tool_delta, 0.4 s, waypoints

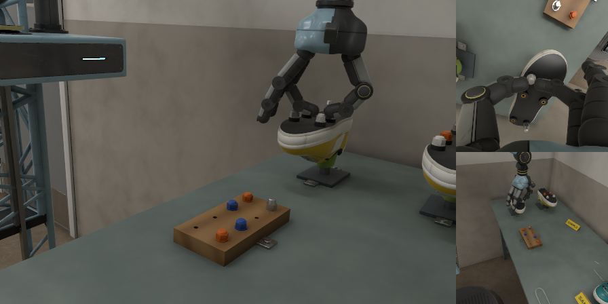R 170 128 663, 1 100 0, -95 0 30, 8, tips 0 -18 158, 30 95 176, 0 14 160, -30 94 176. Camera 1083, 2 30 96, 100 -6 0

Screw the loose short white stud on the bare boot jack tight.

R501500497500500422506t500498500i500514492m500503500r500514493
